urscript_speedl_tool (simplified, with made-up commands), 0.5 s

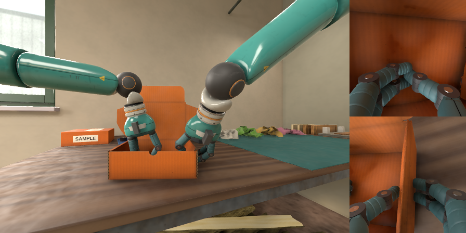R 51 121 360, -20 81 55, 98 16 12, 16, tips 0 -18 144, 12 14 145, -12 14 145. L -78 138 361, 22 97 14, 98 -22 -1, 0, tips 0 3 144, 12 -2 144, -12 0 144. Base. Head 0 0. Camera 161, 0 0 100, 100 0 0

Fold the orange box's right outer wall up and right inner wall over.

right: speedl(in_tool([0.001, 0.000, -0.003, -0.02, 0.00, 0.00]), a=5)
right: rq_move(254)
right: set_thumb([0.000, 0.000, 0.000])
right: set_index([0.000, -0.002, 0.000])
right: set_middle([0.000, 0.000, 0.000])
left: speedl(in_tool([0.033, 0.051, -0.123, -0.40, 0.11, 0.14]), a=5)
left: rq_move(255)
left: set_thumb([0.000, 0.003, 0.001])
left: set_index([0.000, -0.003, 0.002])
left: set_middle([0.000, -0.004, 0.003])
set_base([0.000, 0.000, 0.000])
set_head([0.00, 0.00])
